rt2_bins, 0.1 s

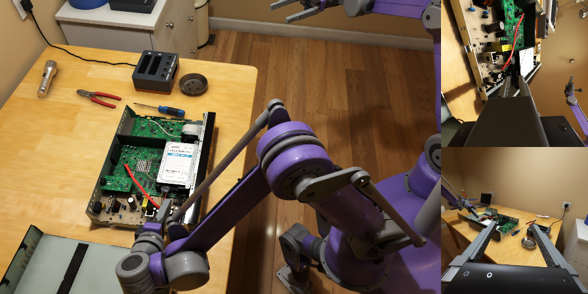R 554 -101 296, 16 98 -7, 98 -17 -7, 80. L 280 503 95, 64 -59 -50, 37 -34 87, 18. Camera -110 615 897, 47 -34 -81, -58 -81 1

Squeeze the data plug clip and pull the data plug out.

0 128 128 128 128 128 128 0 126 130 141 128 128 128 199
